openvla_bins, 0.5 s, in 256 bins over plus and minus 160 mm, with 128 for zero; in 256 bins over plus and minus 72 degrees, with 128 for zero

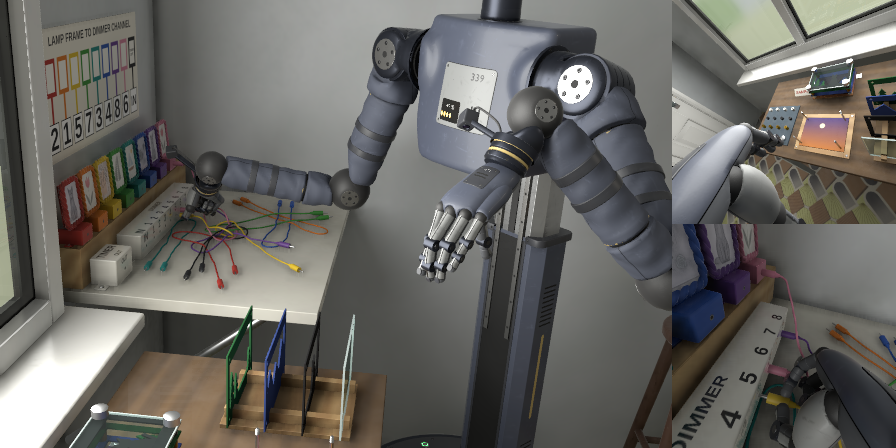R -363 -14 1847, -49 79 38, 19 -33 93, 0, tips 18 35 106, 20 57 108, 7 45 62, -10 43 56, -22 42 51. L 165 48 1029, -5 94 34, 79 -17 59, 96, tips 15 12 123, 21 -106 124, 4 -106 125, -13 -107 122, -28 -104 102. Base. Camera 646, 5 -94 -34

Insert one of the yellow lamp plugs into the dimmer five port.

126 128 129 128 128 128 0 130 131 126 128 125 126 128 128 129 128 128 128 128 128 128 128 128 128 128 128 128 255 128 128 128 128 128 128 128 128 128 128 128 128 128 128 128 128 128 128
